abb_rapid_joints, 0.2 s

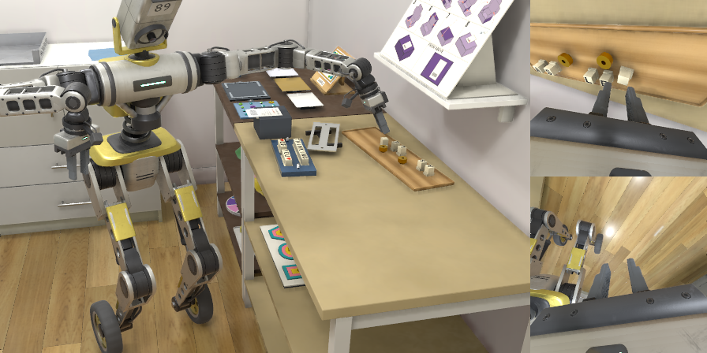R joints 114 77 -102 136 -73 101 -148, 270 -282 103, -12 -6 -99, 47 -88 0, 30. L joints 99 99 -97 83 -101 65 51, 376 671 66, 38 27 -88, -86 46 -23, 26. Torso joints 298. Base. Camera 1723 -636 792, -76 48 -44, 53 85 1
T_ROB_R: MoveAbsJ [114.2,76.6,-101.7,136.2,-73.5,100.6,-148.3], vmax, fine, tool0;
T_ROB_R: g_MoveTo 29.9;
T_ROB_L: MoveAbsJ [98.8,98.9,-97.4,83.3,-101.4,65.0,51.2], vmax, fine, tool0;
T_ROB_L: g_MoveTo 25.9;
Set_torso [298.1];
Set_base [0.0,0.0,0.0];

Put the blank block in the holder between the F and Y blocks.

T_ROB_L: MoveAbsJ [98.2,95.8,-97.6,78.5,-98.3,68.4,49.2], vmax, fine, tool0;
